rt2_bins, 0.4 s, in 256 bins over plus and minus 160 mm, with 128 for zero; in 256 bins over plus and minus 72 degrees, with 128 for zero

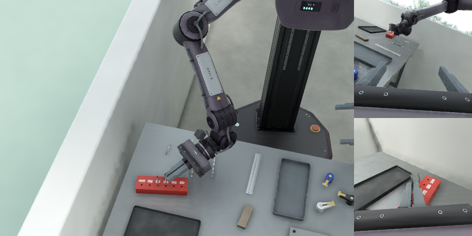R 643 -459 68, 58 -77 -28, -80 -60 0, 3. L 438 79 111, 3 -99 -11, -97 -6 25, 110. Camera 1531 -391 1437, -63 -3 -77, -6 100 1

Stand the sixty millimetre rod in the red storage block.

0 129 128 123 128 128 128 255 128 128 128 128 128 128 0
